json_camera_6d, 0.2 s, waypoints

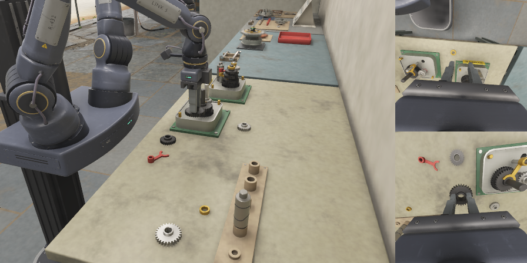R -7 -75 900, 0 87 49, 29 -46 84, 25. L -43 -342 1211, 0 87 49, 29 -47 83, 33. Base. Camera 1358, 0 -87 -49
{"right": {"position": [-0.007, -0.075, 0.900], "rotation": [-0.956, -0.145, 0.256, 0.294, -0.465, 0.835], "gripper": 0.025}, "left": {"position": [-0.043, -0.342, 1.211], "rotation": [-0.956, -0.143, 0.257, 0.294, -0.466, 0.835], "gripper": 0.033}, "base": [0.000, 0.000, 0.000]}

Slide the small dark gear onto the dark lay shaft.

{"right": {"position": [0.004, -0.119, 0.938], "rotation": [-0.956, -0.144, 0.256, 0.293, -0.468, 0.833], "gripper": 0.000}, "left": {"position": [-0.043, -0.342, 1.211], "rotation": [-0.956, -0.143, 0.257, 0.294, -0.466, 0.835], "gripper": 0.033}, "base": [0.000, 0.000, 0.000]}
